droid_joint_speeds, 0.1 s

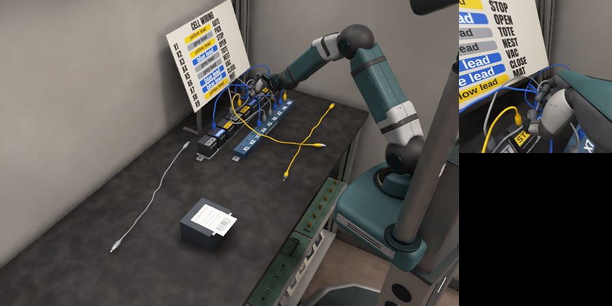R joints 8 41 98 -15 53, 761 -64 137, 53 41 -74, 67 -74 7, 10, tips 17 29 107, 17 65 108, 6 43 74. Torso joints 659. Base. Camera -303 957 1027, 59 -51 -63, -66 -76 0

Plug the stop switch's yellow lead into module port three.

[0.11, -0.36, 0.30, 0.05, -0.01, 0.86, 0.002, -0.046, -0.001, 0.001, 0.042, -0.003, 0.000, 0.000, 0.000, 0.001, 0.000, 0.000, 0.00]
